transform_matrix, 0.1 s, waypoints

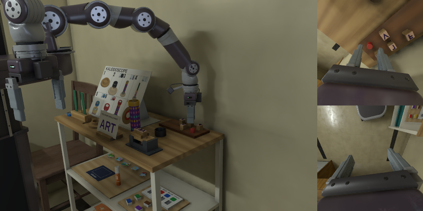R 344 -65 290, 0 0 -100, 0 100 0, 94. L 383 588 77, 0 0 -100, -41 91 0, 42. Base. Camera 938 -407 459, -57 78 -27, 81 58 -5
right matrix: -1.000 0.000 -0.002 0.344 0.000 1.000 -0.001 -0.065 0.002 -0.001 -1.000 0.290; gripper: 0.094
left matrix: -0.912 -0.411 -0.001 0.383 -0.411 0.912 0.005 0.588 -0.001 0.005 -1.000 0.077; gripper: 0.042
base: 0.000 0.000 0.000

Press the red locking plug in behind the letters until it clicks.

right matrix: -1.000 0.000 -0.001 0.344 0.000 1.000 0.000 -0.065 0.001 0.000 -1.000 0.290
left matrix: -0.913 -0.409 0.001 0.383 -0.409 0.913 0.007 0.588 -0.004 0.007 -1.000 0.078
base: 0.000 0.000 -0.001
